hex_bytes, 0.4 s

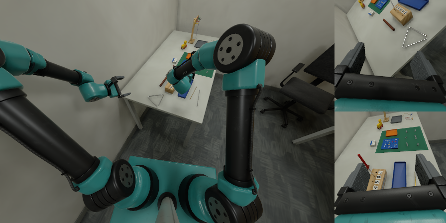R 134 498 667, 26 18 95, 97 -2 -26, 94. L -267 495 518, 65 38 66, 33 64 -69, 94. Camera 748, 0 83 55, 100 0 0

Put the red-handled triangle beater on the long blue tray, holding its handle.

5B543C9B98DFC497B9000800800800800800800000
